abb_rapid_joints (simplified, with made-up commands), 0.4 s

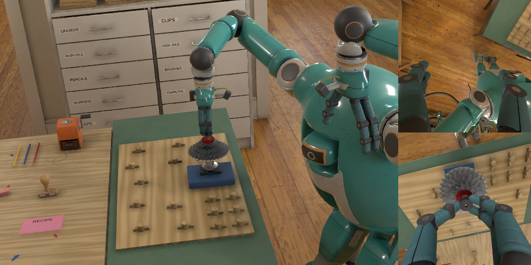R joints 65 111 -36 132 112 -82 -15, 339 -332 194, 3 6 -100, 48 88 6, 12, tips 0 -15 144, 12 16 146, -12 14 146. L joints 28 137 28 96 -36 112 -56, 302 320 470, 0 0 -100, 0 -100 0, 126, tips 0 75 145, 12 -74 147, -12 -74 147. Torso joints 436. Base. Camera 1024 1226 1092, -34 -81 -47, -90 42 -7
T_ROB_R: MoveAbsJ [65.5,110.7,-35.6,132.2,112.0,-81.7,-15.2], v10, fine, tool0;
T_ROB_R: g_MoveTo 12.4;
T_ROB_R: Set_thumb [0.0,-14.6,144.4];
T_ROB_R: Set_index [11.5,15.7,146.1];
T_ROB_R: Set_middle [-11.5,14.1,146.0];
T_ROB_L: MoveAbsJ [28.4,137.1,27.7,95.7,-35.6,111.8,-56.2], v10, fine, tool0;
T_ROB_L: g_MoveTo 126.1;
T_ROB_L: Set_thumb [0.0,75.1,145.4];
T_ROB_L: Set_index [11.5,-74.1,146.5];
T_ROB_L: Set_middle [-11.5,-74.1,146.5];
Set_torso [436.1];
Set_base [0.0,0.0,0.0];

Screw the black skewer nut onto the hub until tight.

T_ROB_R: MoveAbsJ [64.7,109.7,-33.0,134.5,109.2,-83.4,43.9], v30, fine, tool0;
T_ROB_R: g_MoveTo 0.0;
T_ROB_R: Set_thumb [0.0,8.5,133.0];
T_ROB_R: Set_index [11.5,-2.8,138.6];
T_ROB_R: Set_middle [-11.5,-5.4,137.4];
Set_base [-0.1,-0.2,0.0];
